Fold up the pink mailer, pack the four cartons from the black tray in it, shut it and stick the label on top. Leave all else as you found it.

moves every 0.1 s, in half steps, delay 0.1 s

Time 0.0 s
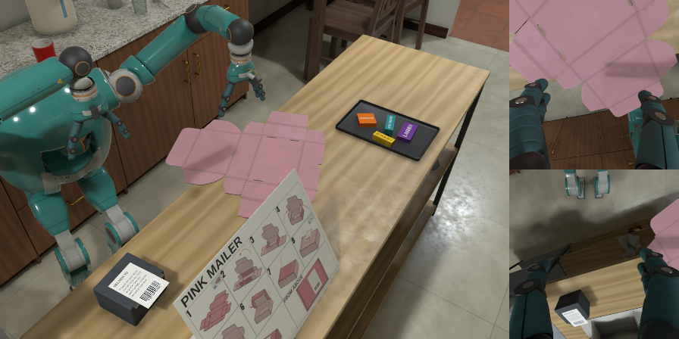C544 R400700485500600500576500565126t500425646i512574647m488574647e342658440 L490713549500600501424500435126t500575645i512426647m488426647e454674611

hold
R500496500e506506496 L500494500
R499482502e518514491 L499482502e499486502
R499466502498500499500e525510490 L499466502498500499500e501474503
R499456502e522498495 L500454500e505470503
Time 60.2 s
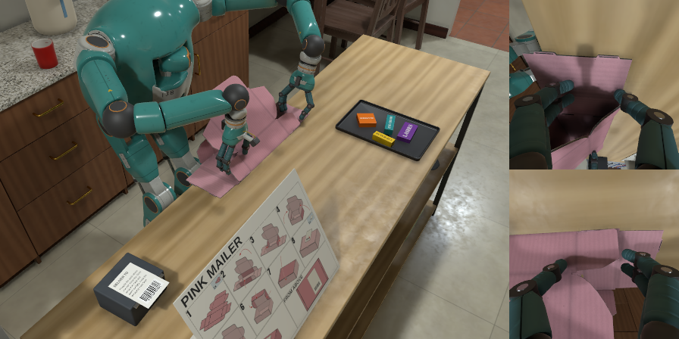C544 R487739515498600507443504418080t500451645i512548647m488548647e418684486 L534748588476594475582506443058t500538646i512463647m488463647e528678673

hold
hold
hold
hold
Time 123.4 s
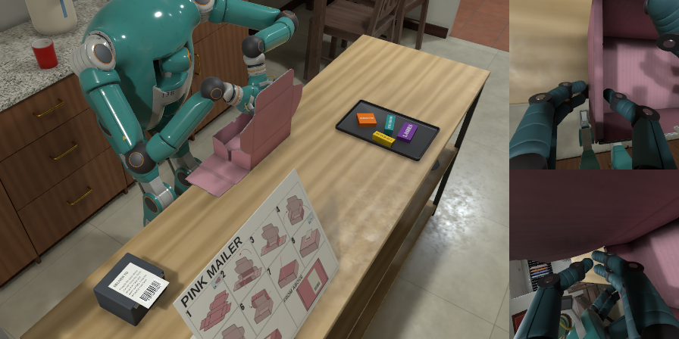C544 R518721558583547531456588482000t500490645i512505647m488506647e416739512 L509744576520593469438487422024t500521646i512480646m488480647e527702661

R427498437493486514500t500508496i500492496m500492496 L499432493501500498500t500494500i500504501m500505500
R427500437493486514500t500516491i500486493m500485493 L497438479503498495500
R427500437492484516500t500520489i500484492m500483492 L492458454507496490500t500494500i500505500m500505500
R427500435490484515500t500512494i500490495m500490496e443470458 L486480426510494485500t500494500i500506500m500505500e494468390
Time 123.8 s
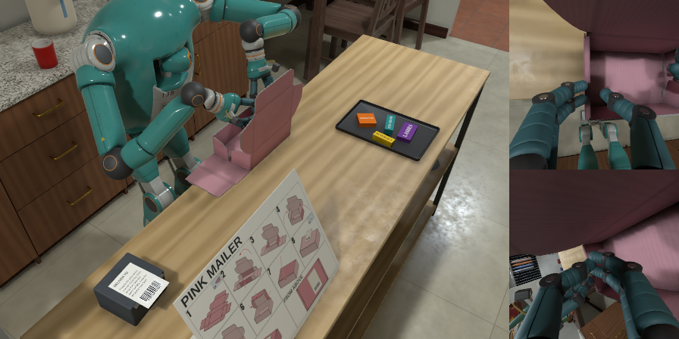C544 R502721544574557536450582472000t500494643i512501645m488501645e403733499 L509729574522593469439488422018t500517646i512483647m488483647e529694656

R430504434491480513500t500505498i500496498m500497499e443474467 L483508418508494484500t500494500i500506500m500505500e486470390
R435510434491474513500t500498501i500501501m500502501e447472471 L481538426505496489500t500494500i500506500m500505500e481496412
R443516431491466513500t500497501i500502501m500503501e456472476 L479558438503498495500t500494500i500506500m500505500
R450524430492460512500e470474480 L482564451t500495500i500506500m500505500
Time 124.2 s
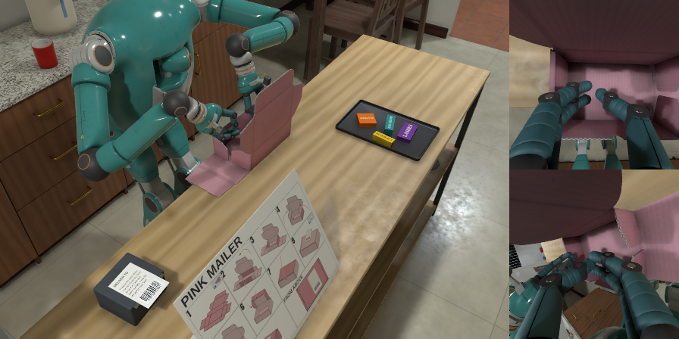C544 R486722529561567542447574458000t500494644i512501645m488501645e390726491 L506730557532592476441499419005t500510646i512489647m488488647e526690633

R460538442493462510500 L487560467498500499500i500505500m500506500
R475556461494470508500 L494550486t500497499i500503499m500502499
R491566487496482504500 L499538497t500491496i500507497m500507497
R505572507m500499500 L499536502t500486493i500511495m500510495
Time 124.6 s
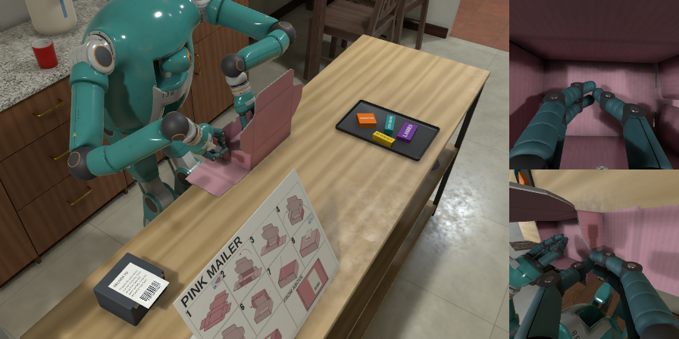C544 R476732516542574553457567440000t500492644i512502646m488503646e385723488 L503744550533591476442500419000t500505646i512495647m488494646e523696626

R519556525 L497530501t500483490i500514493m500513494
R528528538500500500500 L498524499t500492496i500507497m500506498
R531508545i500499500 L500520500t500497499i500503499m500501500
R528502538t500501500 Lt500501500i500501500m500499501
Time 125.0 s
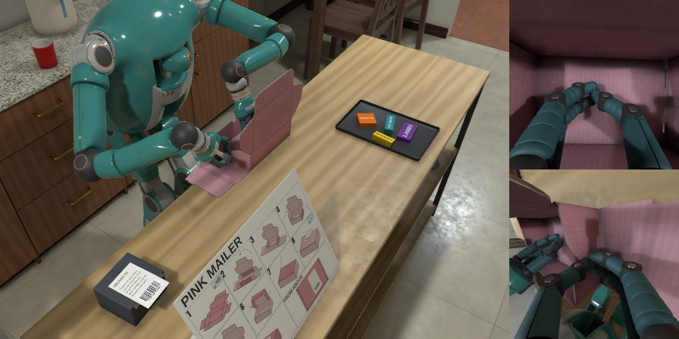C544 R481742523541574553458567439000t500492644i512502646m488503646e387728491 L503748550534591476442500419000t500502644i512497646m488497644e522699627

R510500512t500504499i500497499m500497499 L498518499i500501500
R485500472t500512494i500491495m500490495e483500498 Li500501499
R459498448500500496500t500520489i500485491m500484491e453500495
R442496442501500489500
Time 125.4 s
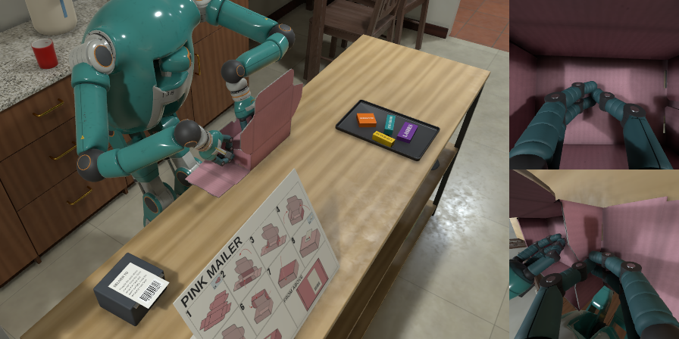C544 R480742522542574553458567439000t500495643i512500645m488501645e388729492 L503748550534591476442500419000t500504645i512496646m488497643e522699627

R429492449499498479500
R422484459497498465500t500516491i500487493m500487493 Lm500498502
R421488470495496455500e380530543
R428496478490494453500e395540559
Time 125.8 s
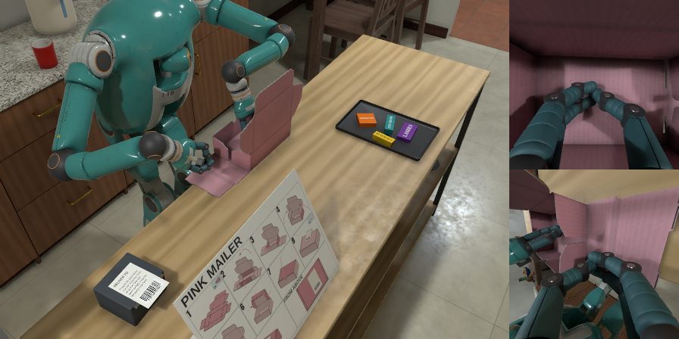C544 R464739512556565552473573438000t500497643i512500645m488500645e368730493 L503748550533591476442500419000t500504644i512496646m488496643e522699627

R440506481485492454500
R453514483478490454500t500511494i500491495m500491495
R460518487477488453500t500504498i500496498m500496498
R462520488477488453500t500498501i500501501m500501501
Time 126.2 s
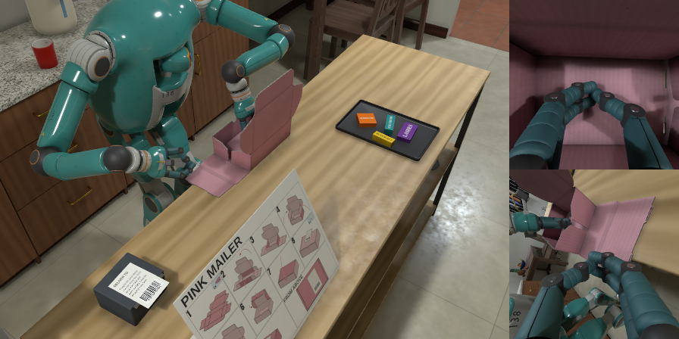C544 R452740508573548548503568427000t500496643i512500645m488500645e347738507 L503748550534591476442500419000t500504644i512496646m488496643e522699627

R462522488476490454500t500496501i500502501m500502501
R464524487476490454500
R470530489478490462500i500501500
R479540492486492475500
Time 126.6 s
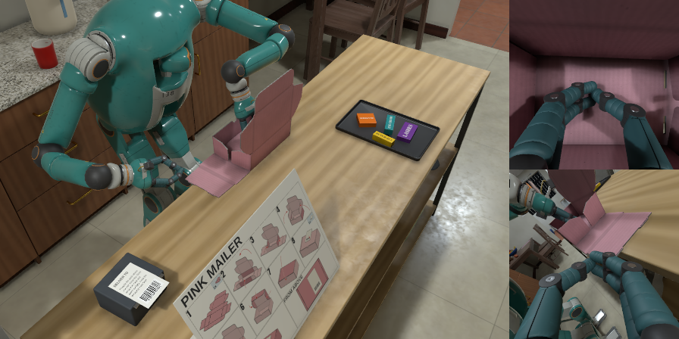C544 R443745505583529547529549418000t500493644i512502646m488502646e340747523 L503748550534591476442500419000t500504644i512496646m488496643e522699627

R489552495492496485500
R496560498
R500550500
Rm500499500
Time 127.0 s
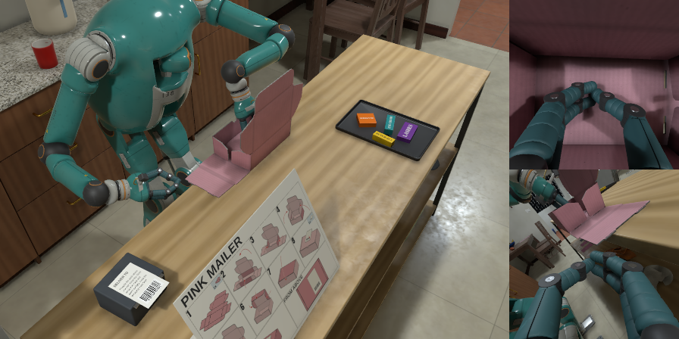C544 R441756504585524547535541416000t500493644i512502646m488502646e341751531 L503748550534591476442500419000t500504644i512496646m488496643e522699627

R501506498t500501500
Ri500499500
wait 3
R502498496
hold
